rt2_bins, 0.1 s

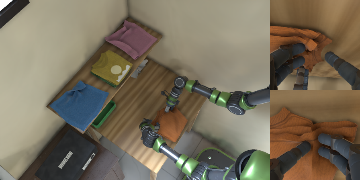R 551 -86 824, 0 17 -99, 0 -99 -17, 11, tips 0 -15 145, 12 14 146, -12 12 147. L 579 54 831, 0 -61 -79, 100 0 0, 30, tips 0 24 146, 12 -23 147, -12 -23 147. Base. Camera 282 552 2493, 29 -34 -90, -81 -58 -4

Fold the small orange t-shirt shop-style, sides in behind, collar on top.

0 128 129 128 128 128 128 249 128 129 128 128 127 128 128 127 128 128 128 128 128 128 128 194 128 128 128 128 128 128 128 128 128 128 128 128
